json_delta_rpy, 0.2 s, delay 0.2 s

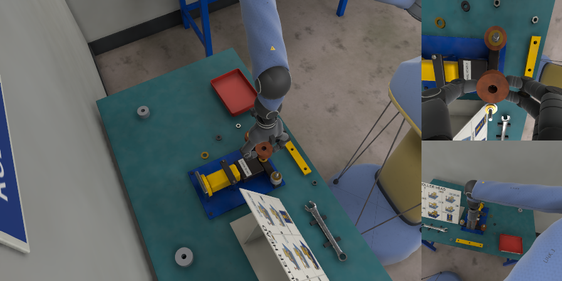R 623 -153 124, 0 0 -100, -100 -6 0, 47, tips 0 -36 163, 15 34 161, -15 33 160. Base. Camera 909 352 1182, -11 -50 -86, -93 35 -8

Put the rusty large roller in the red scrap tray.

{"arm": {"position": {"x": -6.5, "y": -31.1, "z": 9.9}, "rotation": {"roll": 0.1, "pitch": -0.2, "yaw": -5.5}, "grip": 0.21}}
